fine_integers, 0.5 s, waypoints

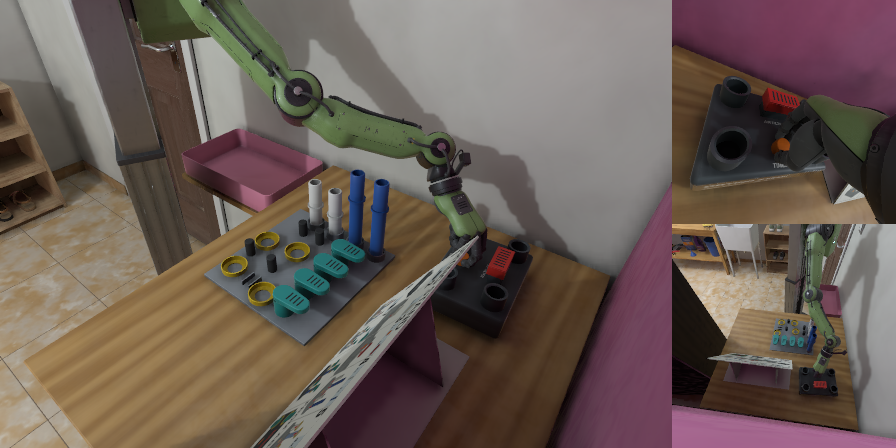R 448 -673 77, 1 -6 -100, 5 -100 6, 17, tips 13 31 124, 24 62 125, 6 63 125, -10 43 56. Base. Camera -63 -1158 662, 33 72 -61, 91 -41 0
44829,-67293,7743,30817,717,122,1691,1291,3077,12372,2427,6199,12544,572,6338,12505,-1006,4277,5562,0,0,0

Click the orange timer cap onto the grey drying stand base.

44566,-67334,7990,30786,491,-123,175,2334,8002,9318,1918,3368,11228,486,3796,11165,-1003,4263,5585,13,0,6
